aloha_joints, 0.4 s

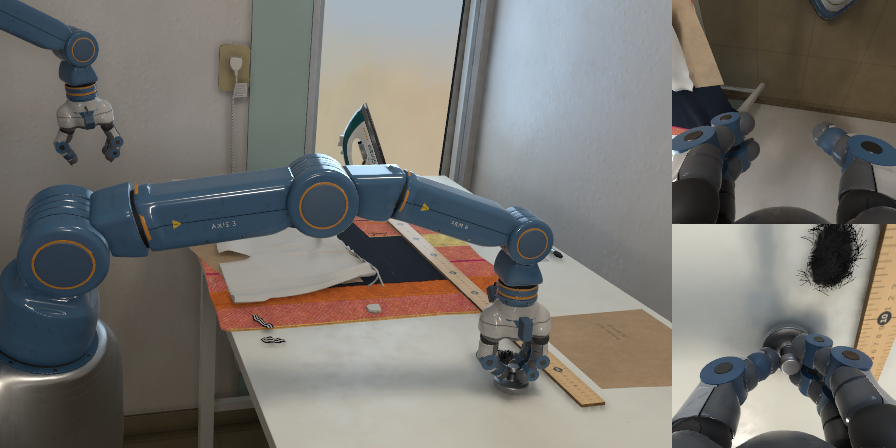R joints 46 57 -13 35 -1 69 0, 428 -686 887, 4 -5 -100, 61 -79 7, 8, tips 0 -15 114, 16 16 116, -16 16 116. L joints 12 20 16 100 -33 56 -17, 496 235 1053, 17 2 -99, -80 59 -13, 50, tips 0 37 116, 15 -35 117, -15 -35 117. Torso joints 160. Camera -661 -902 1466, 85 42 -32, 46 -88 7
[0.208, 0.344, 0.280, 1.748, -0.571, 0.975, -0.301, 0.44, 0.000, 0.037, 0.116, 0.015, -0.035, 0.117, -0.015, -0.035, 0.117, 0.805, 0.993, -0.235, 0.609, -0.015, 1.202, 0.008, 0.07, 0.000, -0.015, 0.114, 0.016, 0.016, 0.116, -0.016, 0.016, 0.116, 0.160]

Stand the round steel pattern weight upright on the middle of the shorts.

[0.209, 0.344, 0.280, 1.749, -0.571, 0.975, -0.302, 0.43, 0.000, 0.038, 0.116, 0.015, -0.035, 0.117, -0.015, -0.035, 0.117, 0.794, 0.954, -0.238, 0.580, -0.018, 1.270, 0.009, 0.00, 0.000, -0.011, 0.112, 0.013, 0.011, 0.114, -0.014, 0.013, 0.115, 0.160]
